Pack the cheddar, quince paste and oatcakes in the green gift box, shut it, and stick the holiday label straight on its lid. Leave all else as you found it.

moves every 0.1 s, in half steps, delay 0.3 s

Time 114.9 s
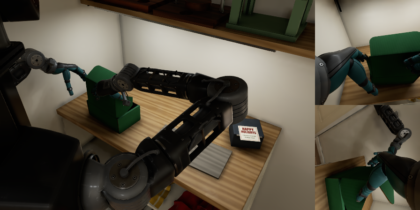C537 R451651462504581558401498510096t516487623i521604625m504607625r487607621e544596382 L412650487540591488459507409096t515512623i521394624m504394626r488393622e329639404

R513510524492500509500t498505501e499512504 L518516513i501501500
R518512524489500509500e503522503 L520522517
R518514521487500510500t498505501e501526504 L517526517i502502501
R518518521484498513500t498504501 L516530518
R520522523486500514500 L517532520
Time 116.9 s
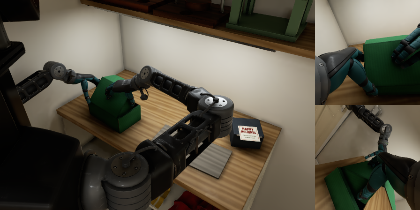C537 R458665477480593531404474514096t515490623i521604625m504607625r488608621e540615388 L425668496540591488459507409096t515512623i521397624m504394626r488393622e343643407

Rt500505502i500497501m500497501 Li501505501
Rt500508503i500494500m500493500
Rt500506502i500495500m500494500
Rt500505501
Rt499502500i500501499m499496500
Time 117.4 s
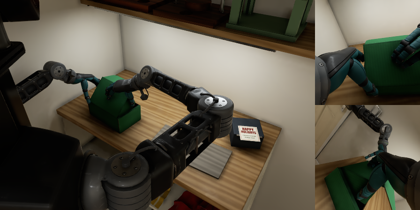C537 R458665477480593530404475514096t515490623i521600626m504604625r488609621e540615388 L425668496541591489459507409096t515512623i520402626m504394626r488393622e343643407

Rt499501500i500502499
hold
Rt500501501m500498501
hold
hold
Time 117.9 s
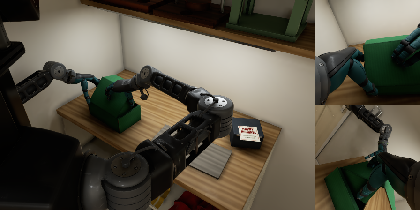C537 R458665477479593530404474514092t515491624i521595626m504602625r488608621e540615388 L425668496540591488459507409096t515512623i521403626m504394626r488393622e343643407

Rt499503501i500501500
hold
hold
hold
hold
hold
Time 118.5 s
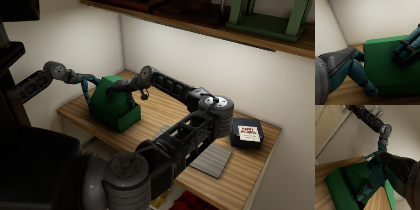C537 R458665477480593530404474514096t516489623i521597625m505603625r488608621e540615388 L425668496540591488459507409096t515512623i521403626m504394626r488393622e343643407

Li501501500
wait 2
R496502493496516496500 L494500509500502500500i501503501
R494500489491528492500 L493496518501504501500
R496500490491522492500 L504476524501504507500i500503501
R499500496494510492500 L524458524501504513500i500501500
R501500499494502492500 L535446524501504516500i500498499
R501500499493500493500 L538446521503502517500
R500498500494500494500 L538446518503502517500i501499500
